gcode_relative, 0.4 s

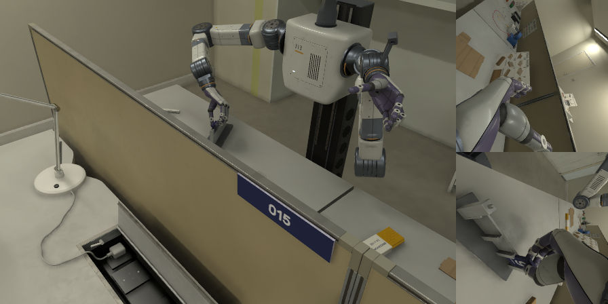R 441 -174 839, 52 20 -83, -53 84 -12, 1, tips 17 40 123, 22 56 123, 5 55 120, -12 65 122, -27 67 109. L 487 464 1197, 100 6 2, 5 -96 26, 96, tips 15 12 123, 21 -106 124, 4 -106 125, -13 -107 122, -28 -104 102. Base. Camera 1296 855 1626, -55 -61 -57, -75 66 1

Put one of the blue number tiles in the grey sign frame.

T1 G91 G1 X-0.2 Y-0.4 Z-9.3 A0.0 B0.0 C0.0 S0.0
